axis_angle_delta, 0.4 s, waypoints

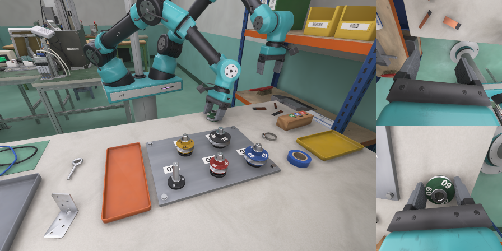R 650 130 20, 5 -34 -94, -99 -13 0, 59. L 642 430 170, 1 0 -100, -26 -97 0, 78. Camera 1194 -289 380, -75 41 -52, 48 88 0

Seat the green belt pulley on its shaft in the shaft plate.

right position: 1.1 -1.3 4.4; rotation: 0.00 0.00 1.00 8.8; gripper: 5.0
left position: 0.0 0.0 0.0
